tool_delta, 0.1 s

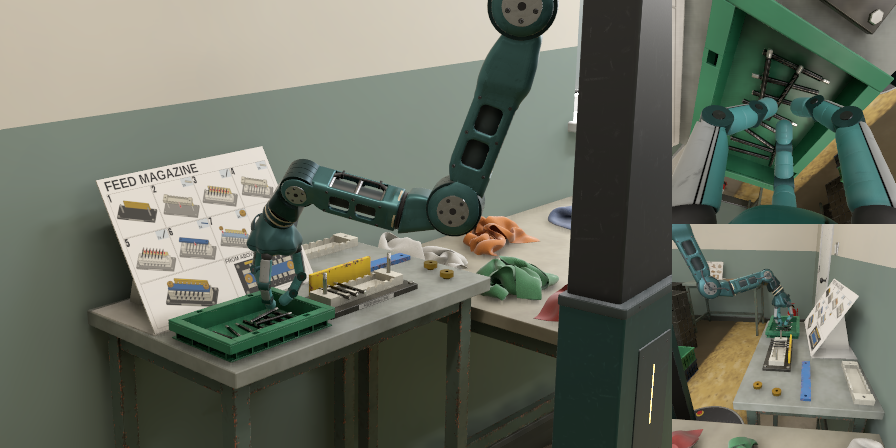R -115 648 1848, -3 100 3, 68 5 -73, 17, tips 0 -17 152, 15 8 152, -14 8 152. Base. Camera 707, 0 27 96, 100 0 0

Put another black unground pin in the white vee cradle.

R501499505500500500494t500503499i496498498m505497498 B500500500
